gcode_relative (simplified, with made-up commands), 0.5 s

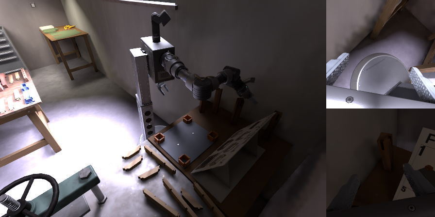R 500 -645 1148, 67 -39 -63, -48 -88 3, 80. L 178 179 789, 37 -56 -74, -68 -71 19, 110. Base. Camera -351 -1273 1801, 25 74 -63, 94 -35 -4

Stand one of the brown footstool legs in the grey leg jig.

T1 G91 G1 X65.2 Y-39.7 Z-46.1 A1.2 B-0.1 C-18.7 S80.0
